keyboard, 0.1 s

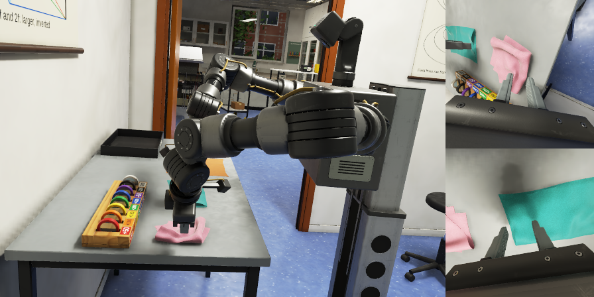R -71 429 1067, 0 100 0, -17 0 99, 48. L -58 394 795, -2 84 55, 5 55 -84, 27. Base. Camera 464, 2 25 97, 100 -9 0

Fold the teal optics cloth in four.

R> r2
